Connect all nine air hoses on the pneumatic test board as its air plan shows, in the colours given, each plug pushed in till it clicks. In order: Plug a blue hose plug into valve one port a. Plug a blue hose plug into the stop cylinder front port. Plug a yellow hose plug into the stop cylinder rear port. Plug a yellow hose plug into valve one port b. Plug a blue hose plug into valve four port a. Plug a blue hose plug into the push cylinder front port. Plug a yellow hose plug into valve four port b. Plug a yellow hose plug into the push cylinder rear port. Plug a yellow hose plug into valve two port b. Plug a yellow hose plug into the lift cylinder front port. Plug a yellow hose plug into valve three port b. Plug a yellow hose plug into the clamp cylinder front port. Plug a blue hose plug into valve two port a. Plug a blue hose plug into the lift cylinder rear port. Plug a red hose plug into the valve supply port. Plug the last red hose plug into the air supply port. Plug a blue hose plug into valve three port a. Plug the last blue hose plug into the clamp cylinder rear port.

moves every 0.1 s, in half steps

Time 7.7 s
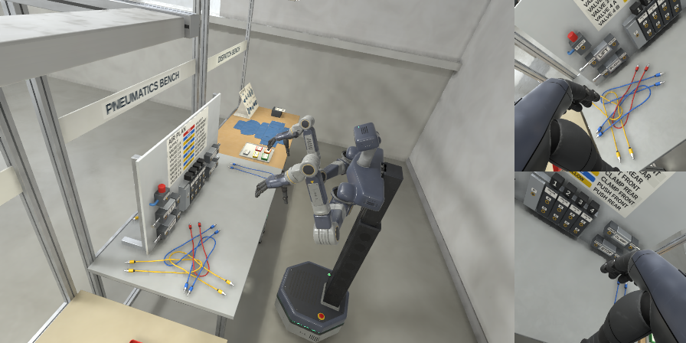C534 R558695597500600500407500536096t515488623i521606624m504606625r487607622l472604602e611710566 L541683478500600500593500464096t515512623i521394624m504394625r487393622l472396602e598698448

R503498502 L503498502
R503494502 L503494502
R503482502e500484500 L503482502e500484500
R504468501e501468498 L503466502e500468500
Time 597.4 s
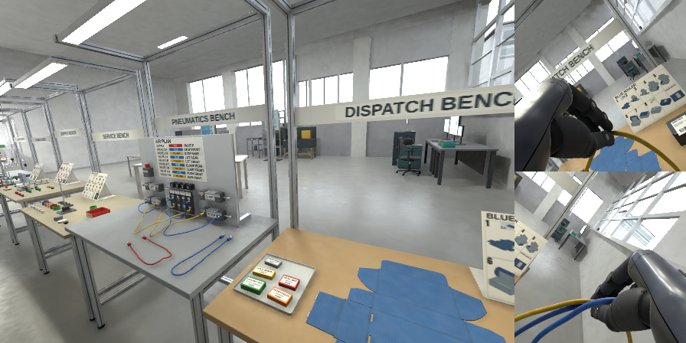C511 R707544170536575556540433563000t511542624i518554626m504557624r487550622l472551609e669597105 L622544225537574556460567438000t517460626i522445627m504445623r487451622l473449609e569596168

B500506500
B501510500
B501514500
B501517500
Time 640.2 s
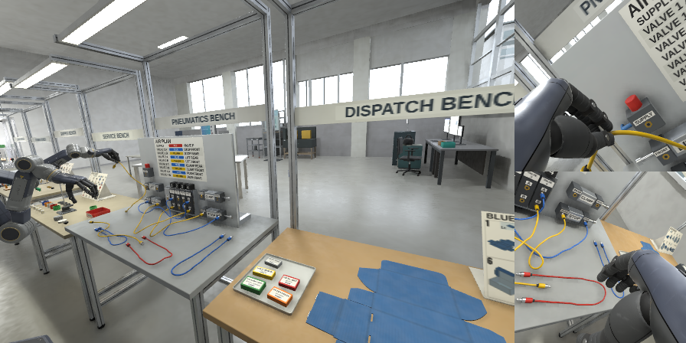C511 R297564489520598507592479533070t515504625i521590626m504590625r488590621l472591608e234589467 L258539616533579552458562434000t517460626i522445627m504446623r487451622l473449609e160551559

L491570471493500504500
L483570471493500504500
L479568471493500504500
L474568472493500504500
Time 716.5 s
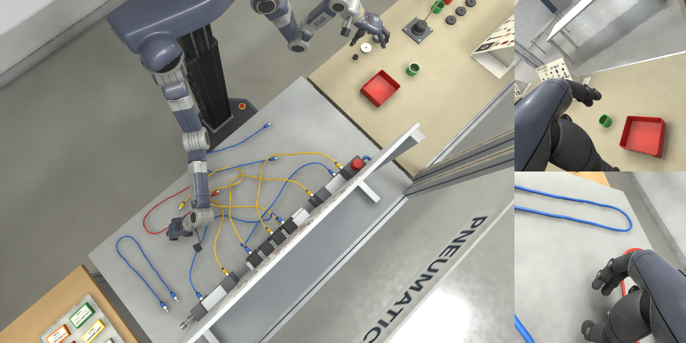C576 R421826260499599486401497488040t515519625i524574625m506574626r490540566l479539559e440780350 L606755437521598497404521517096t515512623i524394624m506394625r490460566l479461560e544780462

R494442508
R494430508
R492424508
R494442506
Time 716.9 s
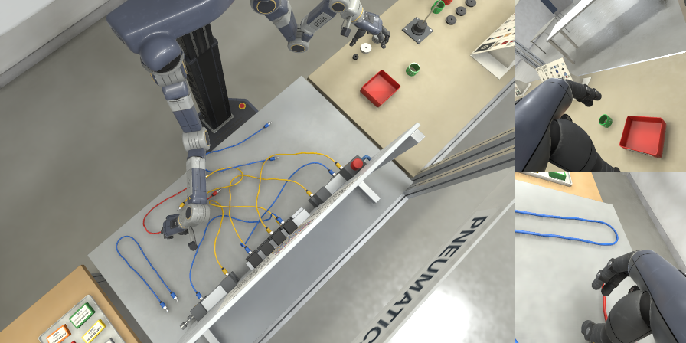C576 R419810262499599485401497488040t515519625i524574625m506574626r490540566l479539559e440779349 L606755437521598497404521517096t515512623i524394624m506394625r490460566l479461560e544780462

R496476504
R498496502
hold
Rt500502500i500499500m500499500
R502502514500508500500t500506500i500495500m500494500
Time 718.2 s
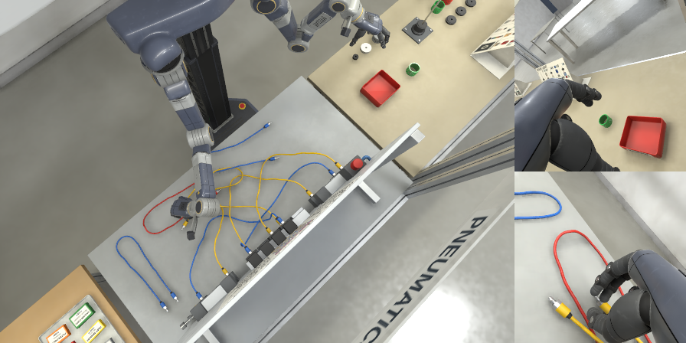C576 R425811280493599488405497531018t515532623i523565625m506565625r490540565l479539558e443781353 L606755437521598497404521517096t515512623i524394624m506394625r490460566l479461560e544780462

Rt499491502r500500502l500500502
hold
hold
R492522484500510500500
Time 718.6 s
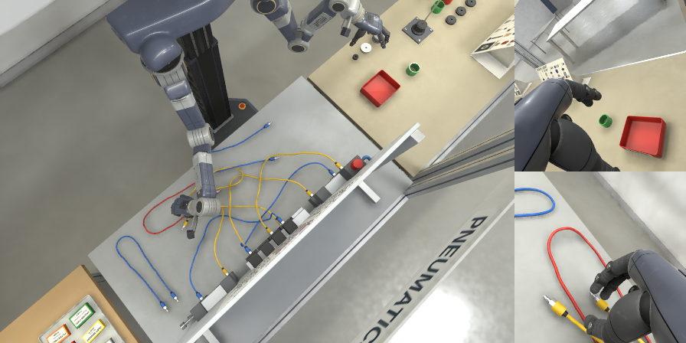C576 R425812280493599488406497533026t515526624i524568625m506568625r490540566l479539559e444781353 L606755437521598497404521517096t515512623i524394624m506394625r490460566l479461560e544780462

R488546470500520500500
R486556466500520500500
R488554470500518498500
R492548482498512498500
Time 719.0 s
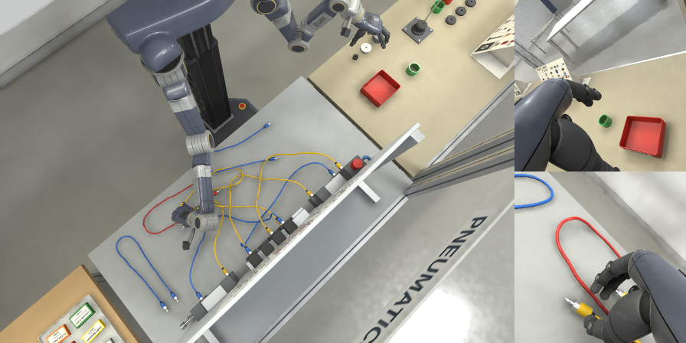C576 R422824273491599490412497547027t515526624i524568625m506568625r490540566l479539559e445776345 L606755437521598497404521517096t515512623i524394624m506394625r490460566l479461560e544780462

R496538492498506500500
R498528500
R498518502
R498510502
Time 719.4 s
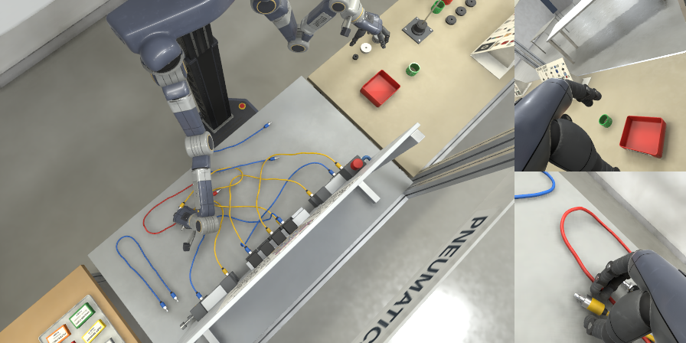C576 R422830273491599489413497549026t515526624i524568625m506567625r490540566l479539559e444774343 L606755437521598497404521517096t515512623i524394624m506394625r490460566l479461560e544780462

R500504502
hold
hold
Rt500505500i500495500m500496500
hold
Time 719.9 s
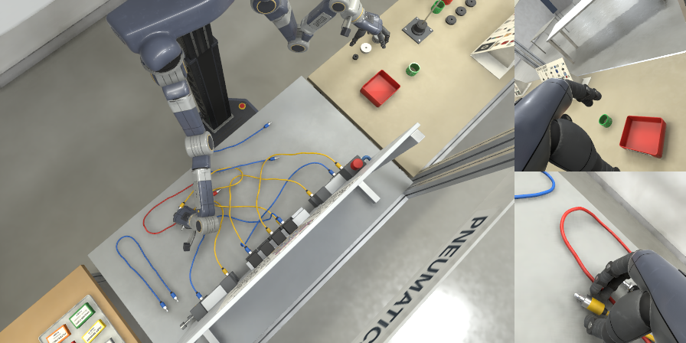C576 R422830273490599489413497549023t515528624i524565626m507567625r490540566l479539559e444774343 L606755437521598497404521517096t515512623i524394624m506394625r490460566l479461560e544780462

Ri500494500
Rt500504500i500494500m500495500
Ri500494500m500495500
Rt500503500i500494499
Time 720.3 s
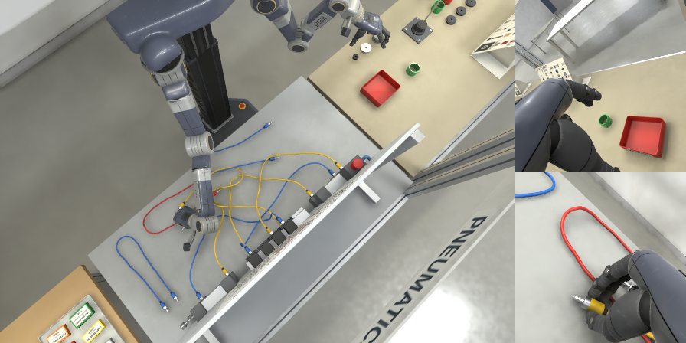C576 R422830273491599489413497548014t515532624i524559626m507562625r490540566l479539559e444774343 L606755437521598497404521517096t515512623i524394624m506394625r490460566l479461560e544780462

Rt500499500i499499499m500496500
Rm500496500
Rm500496500
Rm500496500
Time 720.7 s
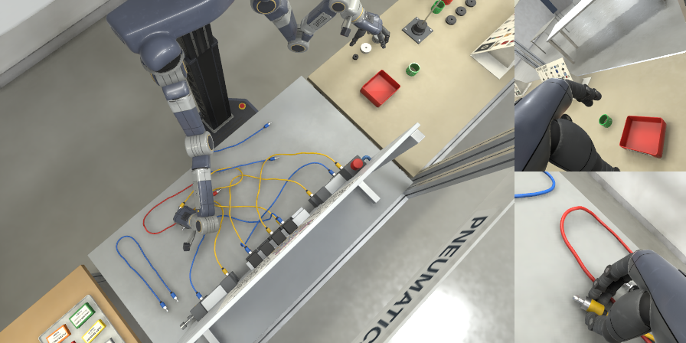C576 R422830273491599489413497548013t515530624i523559625m507558625r490540566l479539559e444774343 L606755437521598497404521517096t515512623i524394624m506394625r490460566l479461560e544780462

Rt501510498i500497499m499498499r500500499l500500499
Rt502520494i499492498m499494497r500500497l500500498
R500498502t503527490i498489496m499491495l501500497
R502482506i498488495m499490495r500500497
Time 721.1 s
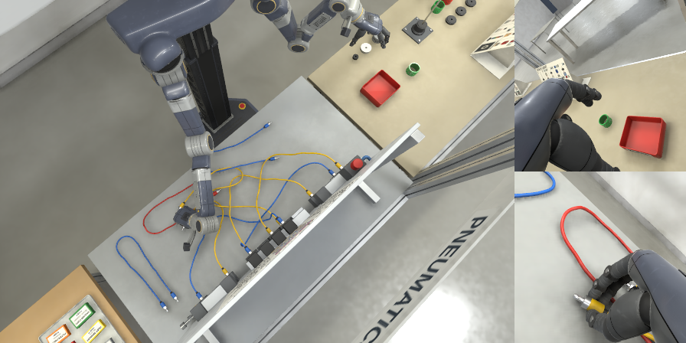C576 R422830273491599489413497548009t515534624i523558625m506558625r490540563l479539557e444774343 L606755437521598497404521517096t515512623i524394624m506394625r490460566l479461560e544780462

R504462510i498487495m499489495r500500497l501501497
R504440514t502524491r500500497
R504436516r500500497l500500498
R504462510r500500497l500500498
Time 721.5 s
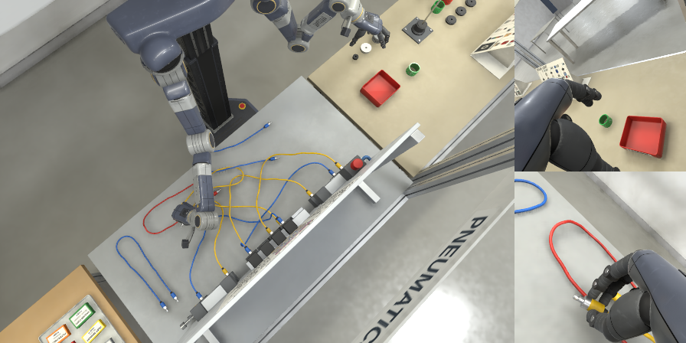C576 R424818276491599489412498548009t514533624i524558625m505558625r490540560l479539554e445776345 L606755437521598497404521517096t515512623i524394624m506394625r490460566l479461560e544780462

hold
Rr500501497l500501498
hold
R500492500500496500500
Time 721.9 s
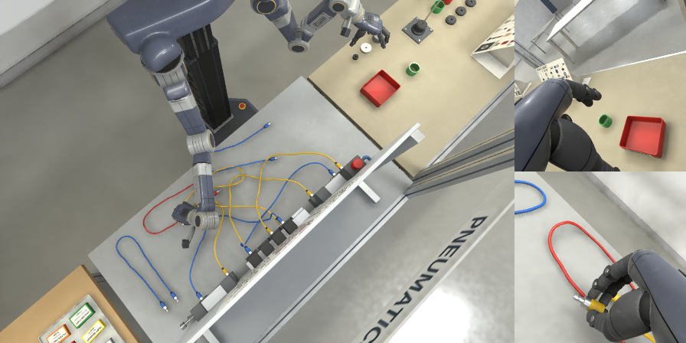C576 R424818275491599489412497548009t514533624i524558625m505558625r490541557l479540552e445776345 L606755437521598497404521517096t515512623i524394624m506394625r490460566l479461560e544780462

R510476498496484498500r499501499l500501499
R520462496492472498500
R522456496490468498500
R522456496492468496500r500502499l500501499
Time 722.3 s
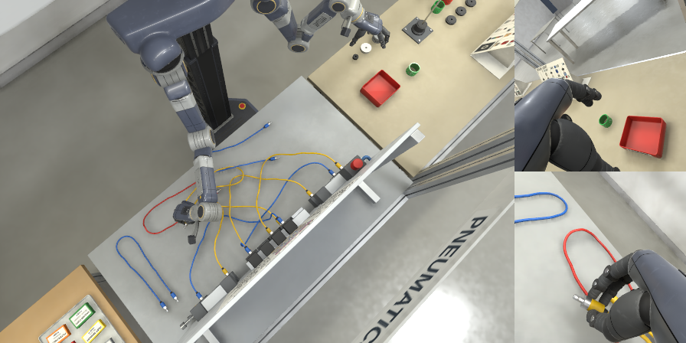C576 R427811274494598483405500532009t514533624i524558625m505558625r490542557l478541551e445778349 L606755437521598497404521517096t515512623i524394624m506394625r490460566l479461560e544780462

R522458496492468496500
R524460494492468496500
R532464496494468496500
R538468498494468496500
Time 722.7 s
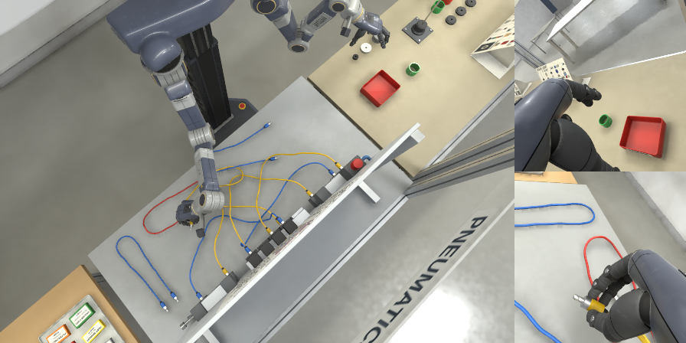C576 R435801272504597477400505505009t514533624i524558625m505558625r490543556l478542551e445781353 L606755437521598497404521517096t515512623i524394624m506394625r490460566l479461560e544780462

R546474502494468496500
R556478504494468496500
R566484506494468496500
R570488508494468496500
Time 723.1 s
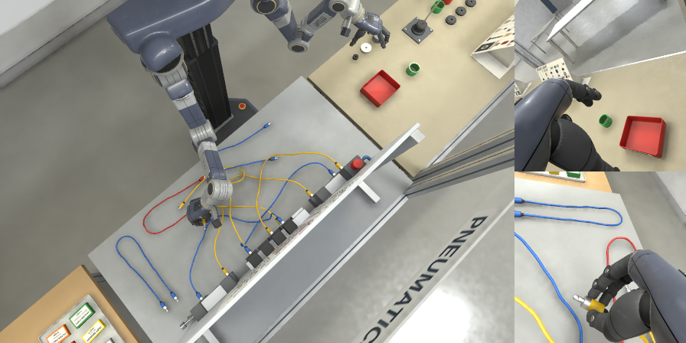C576 R449797273512596474402507480009t514533624i524557625m505558625r490543556l478542551e446782357 L606755437521598497404521517096t515512623i524394624m506394625r490460566l479461560e544780462

R574490508494470496500
R576494508494470496500
R576498506494468496500
R574502502494468496500
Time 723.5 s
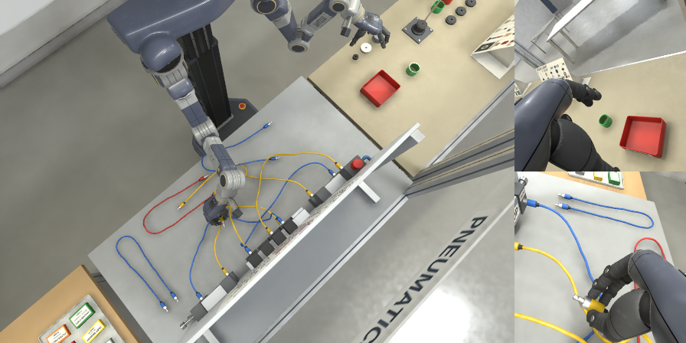C576 R466796274521594474410508457009t514533624i524557625m505558625r490543556l478542551e447783360 L606755437521598497404521517096t515512623i524394624m506394625r490460566l479461560e544780462

R576510494494468494500
R576524486496470494500
R572536476494472496500
R564548468494476496500
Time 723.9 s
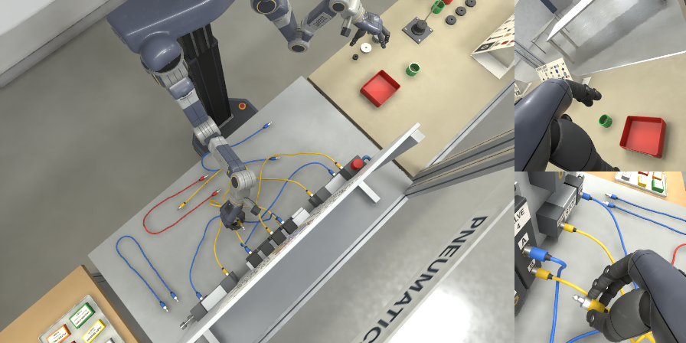C576 R483803270529593476422508438009t514533624i524557625m505558625r490543556l478542551e448783360 L606755437521598497404521517096t515512623i524394624m506394625r490460566l479461560e544780462

R554558464496484496500
R544558466498490496500
R530548472i497487495
R516534480
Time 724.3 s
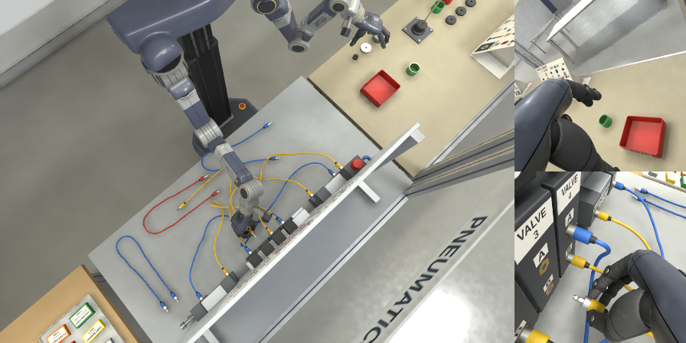C576 R492814263532592477426509433009t514533624i523557625m505558625r490543556l478542551e451781357 L606755437521598497404521517096t515512623i524394624m506394625r490460566l479461560e544780462

R506516490
hold
R498498500498500500500
hold
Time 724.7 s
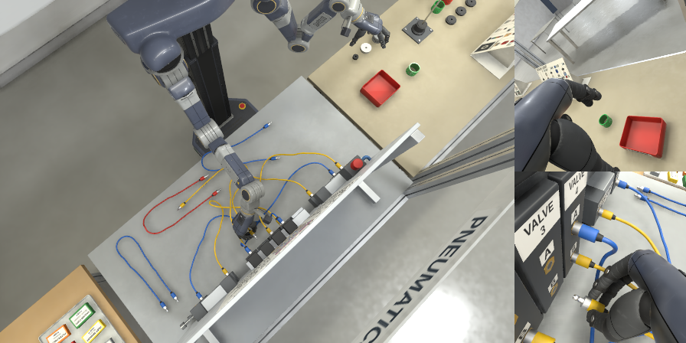C576 R493816262532592476426509433009t514533624i523557625m505558625r490543556l478542551e452780356 L606755437521598497404521517096t515512623i524394624m506394625r490460566l479461560e544780462

hold
R506498490
R516496482
R518496480
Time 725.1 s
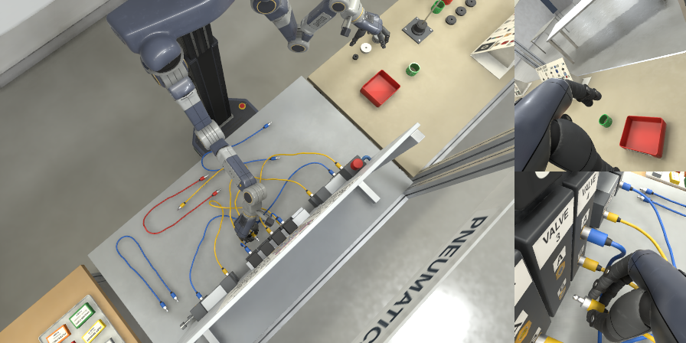C576 R495815259532592476426509433009t514533624i523557625m505558625r490543556l478542551e453779354 L606755437521598497404521517096t515512623i524394624m506394625r490460566l479461560e544780462

R514498484
R510498488
R506496492
hold
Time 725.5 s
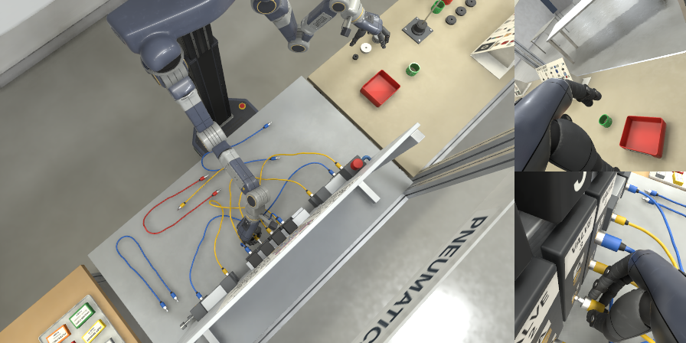C576 R498815257532592476426509433009t514533624i523557625m505558625r490543556l478542551e455776351 L606755437521598497404521517096t515512623i524394624m506394625r490460566l479461560e544780462

hold
R498498500
hold
hold
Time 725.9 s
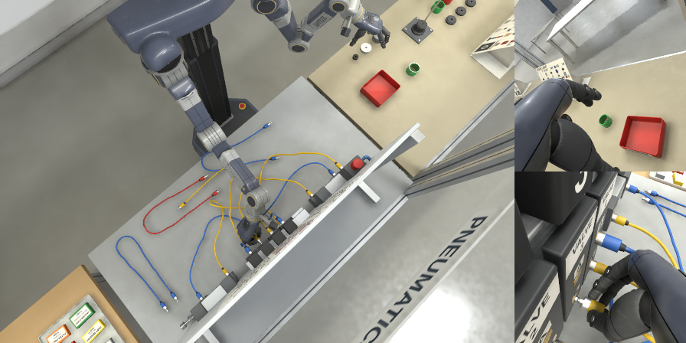C576 R498815257532592476426509433009t514533624i523557625m505558625r490543556l478542551e456776351 L606755437521598497404521517096t515512623i524394624m506394625r490460566l479461560e544780462

R500494500
R500490498
R500490498
R502490496
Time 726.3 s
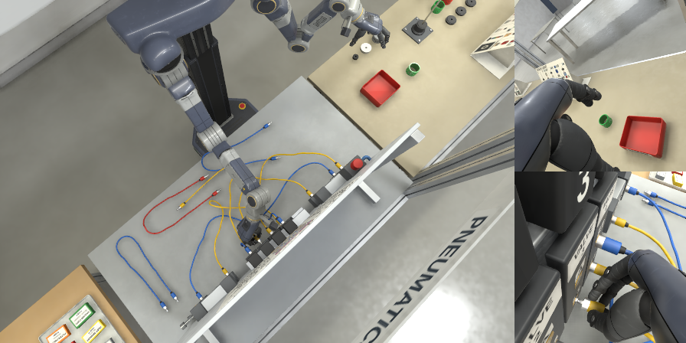C576 R498814256532592477426509433008t513533624i523556625m505558625r490543556l478542551e456775351 L606755437521598497404521517096t515512623i524394624m506394625r490460566l479461560e544780462

R506492492
R510494490
R510496492
hold
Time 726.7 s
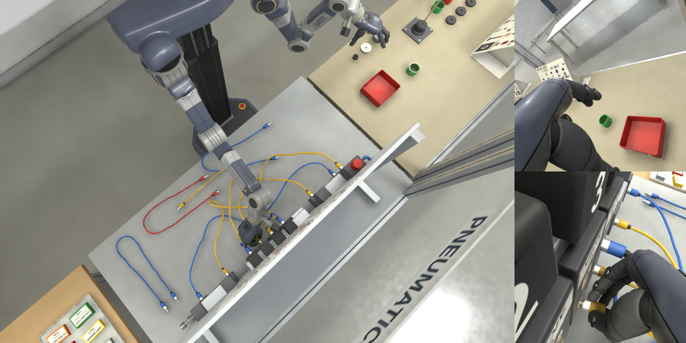C576 R499814255531592477426509434008t512534624i523555624m505558625r490543556l478542551e457774349 L606755437521598497404521517096t515512623i524394624m506394625r490460566l479461560e544780462

Rm501488495
hold
Rt504518494i499492497m500491496
R500498500t501506498i500497499m499497498
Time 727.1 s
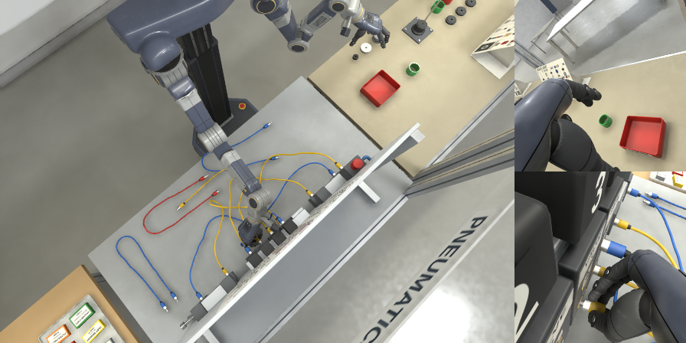C576 R499813255532592477426509434008t512533624i523555624m506558625r490543556l478542551e457774349 L606755437521598497404521517096t515512623i524394624m506394625r490460566l479461560e544780462

R496500504t500499500i500501500m499501500
R490502510t500498500i500502500m499502500
R486506514t500497500i500504500m499503500
R484508518t500496500i500504500m499504500
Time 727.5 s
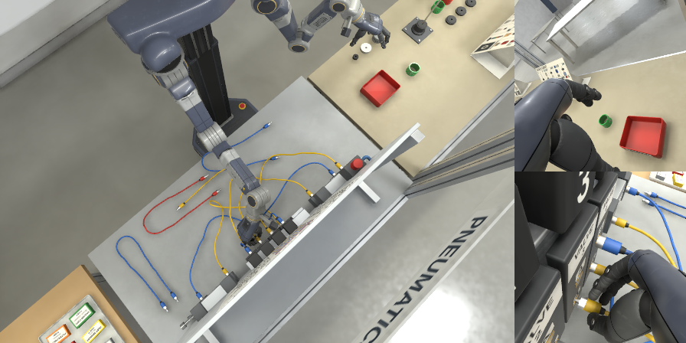C576 R497814257532592476426508433014t512530624i523558624m505561625r490543556l478542551e456776351 L606756437521598497404521517096t515512623i524394624m506394625r490460566l479461560e544780462

R484508518t501495500i500509501m500506500r500498503l500498504
Rt502497500m501505500r500499503l500499503
Rr500498507l501498506
R498498500t502500500i501502500r500499503l501499502
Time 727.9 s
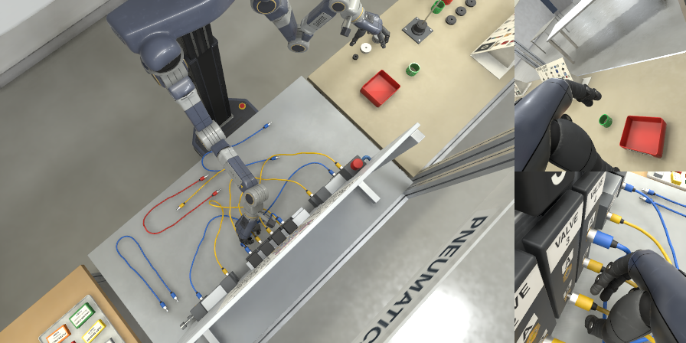C576 R496815259532592476426509433024t514527624i523566625m506566625r490541561l478540555e454778353 L606755437521598497404521517096t515512623i524394624m506394625r490460566l479461560e544780462

Rr500500502l501498503
Rt501505500i501496500m500496500r500499504l501499504
Ri500495500
Ri500495500m500495500
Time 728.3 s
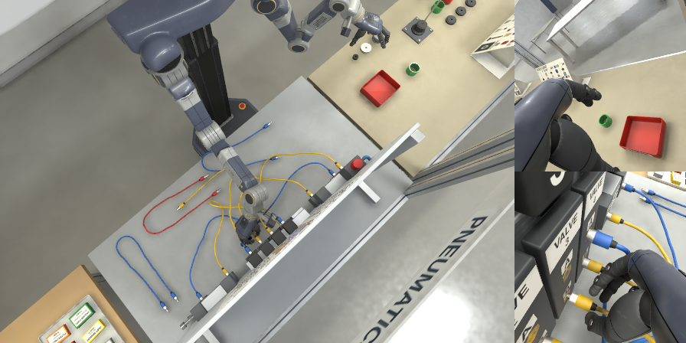C576 R496815259532592476426509433017t515531624i524563625m506563625r490540565l479539559e454778353 L606755437521598497404521517096t515512623i524394624m506394625r490460566l479461560e544780462

Rt500504500i500495500m500495500
Ri500495500m500495500
Rt500503500i500495500m500495500
Rt500499500i500494500m500495500
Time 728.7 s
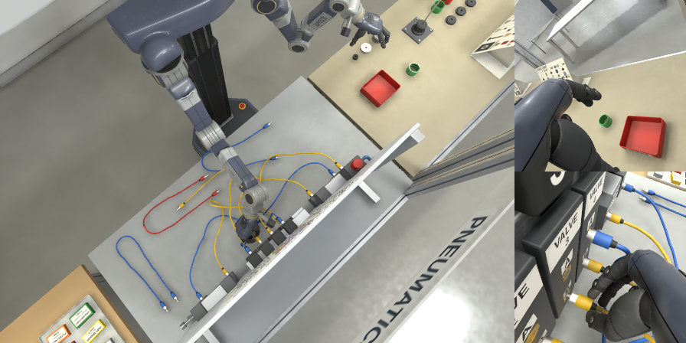C576 R496815259532592476426509433010t515533624i524558626m506558625r490540566l479539560e454778353 L606755437521598497404521517096t515512623i524394624m506394625r490460566l479461560e544780462

Ri500499500m500495500
Rm500495500
Rt501506499i499495499m500498499
Rt502518494i497488496m500494496r500501498l500501498
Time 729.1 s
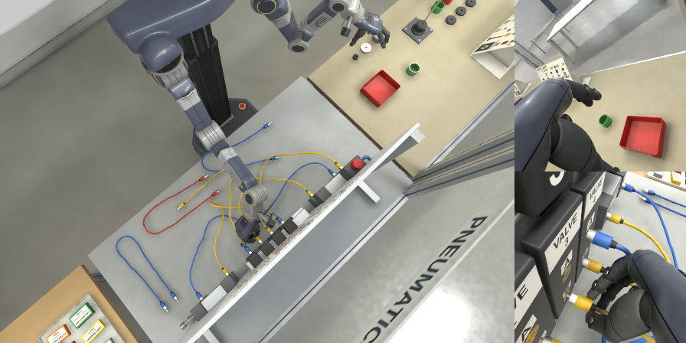C576 R496815259532592476426509433007t515532624i524557626m506552625r490540566l479539560e454778353 L606755437521598497404521517096t515512623i524394624m506394625r490460566l479461560e544780462

Rt503529488i496483493m499490493r500500497l500500497
Rt504532486i496481492m499487493l501500497
Ri496481492m499488493r500500497l501500497
Rr500500497
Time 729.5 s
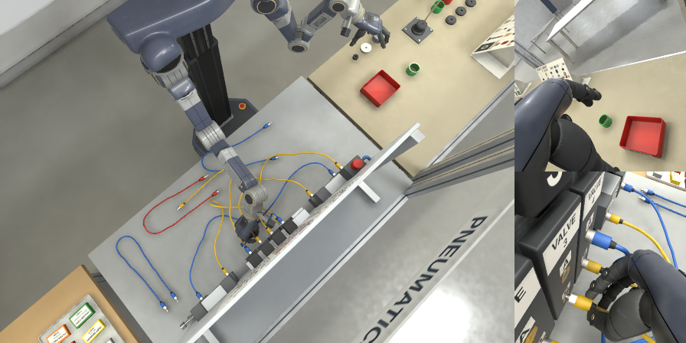C576 R495815258532592476426509434004t514535624i525556626m505552624r490540562l479539556e454778353 L606755437521598497404521517096t515512623i524394624m506394625r490460566l479461560e544780462

R504496500t504531486m500487493l500500498
R506494500i496480492r500500497l500500498
R508494494
R512496486t505532486r500501497l500501498
